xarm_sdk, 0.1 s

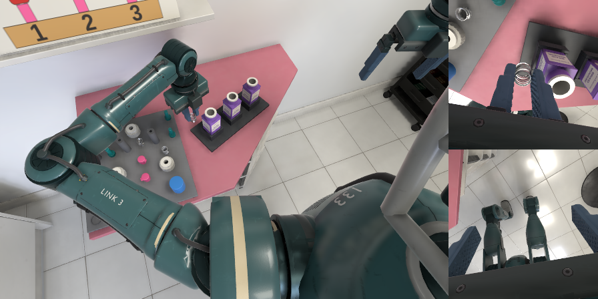R 392 -140 357, 0 0 -100, 0 -100 0, 110. L 442 313 153, 0 -1 -100, 65 -76 0, 20. Base. Camera 54 235 705, 44 -2 -90, -4 -100 1
right.set_servo_cartesian([392.3, -139.5, 357.1, 180.0, 0.0, 0.0])
right.set_gripper_position(850)
left.set_servo_cartesian([441.8, 312.9, 153.0, 179.9, 0.3, 40.3])
left.set_gripper_position(154)
base.move(0.0, 0.0, 0.0)

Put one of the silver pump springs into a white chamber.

right.set_servo_cartesian([392.3, -139.7, 357.1, 180.0, 0.0, 0.0])
left.set_servo_cartesian([470.6, 274.5, 175.0, 179.8, 0.3, 40.3])
left.set_gripper_position(117)
base.move(-0.1, 0.1, 0.0)
